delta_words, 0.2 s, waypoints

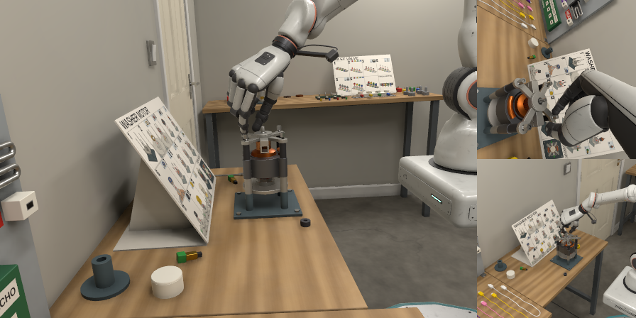R 22 169 916, -25 94 24, -71 -1 -70, 7, tips 22 47 177, 22 89 179, 9 62 106, -14 57 94, -30 56 84. Base. Camera 1165, -2 27 96, 100 6 0

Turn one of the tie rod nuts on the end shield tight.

R left 22 down 1 away 8 tipaway 0 close 1t500500500i500497499m500500499r500500500l500500500
